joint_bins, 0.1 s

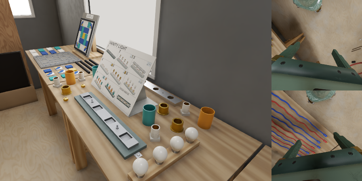R joints 120 40 -103 112 -107 103 -142, 447 -160 1025, 0 0 -100, 0 100 0, 110. L joints 103 54 -80 116 141 -125 106, 441 240 1028, 0 0 -100, 0 100 0, 110. Torso joints 286. Base. Camera 492 88 1298, 88 -1 -48, 1 -100 2

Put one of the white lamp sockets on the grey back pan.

128 127 128 128 128 128 128 255 128 128 128 128 128 128 127 255 128 133 133 127
